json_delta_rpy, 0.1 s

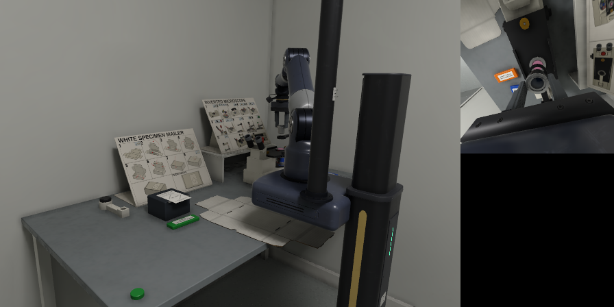R 468 -472 1042, -1 -3 -100, 100 -1 -1, 46. Base. Camera -438 935 1265, 65 -73 -22, -74 -67 2

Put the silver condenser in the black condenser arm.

{"arm": {"position": {"x": 0.2, "y": -0.4, "z": -4.2}, "rotation": {"roll": -0.3, "pitch": -0.1, "yaw": 0.1}, "grip": 0.38}}
